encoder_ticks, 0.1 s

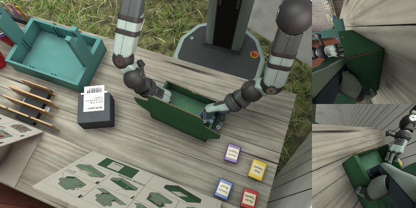R joints 107 -2 -2 65 -40 -38 -72, 546 -96 29, 4 -16 -99, -16 97 -16, 5, tips 12 27 104, 19 47 105, 5 44 105, -9 37 47. L joints 109 3 -3 92 -45 19 -114, 584 100 32, 73 -1 -68, 5 100 4, 33, tips 12 -14 104, 20 -60 105, 5 -60 105, -9 -33 51. Torso joints 676. Base. Camera 920 149 1111, -30 -22 -93, -36 93 -10
3267,2022,2024,2788,1598,1614,1231,5,12,27,104,19,47,105,5,44,105,-9,37,47,3294,2085,2009,3098,1538,2265,749,33,12,-14,104,20,-60,105,5,-60,105,-9,-33,51,676,0,0,2048

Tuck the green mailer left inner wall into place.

3263,2023,2026,2778,1598,1607,1232,0,10,46,96,17,35,100,5,41,103,-8,36,47,3286,2084,2010,3085,1546,2254,759,31,12,-16,104,20,-60,105,5,-60,105,-8,-34,63,675,0,0,2048
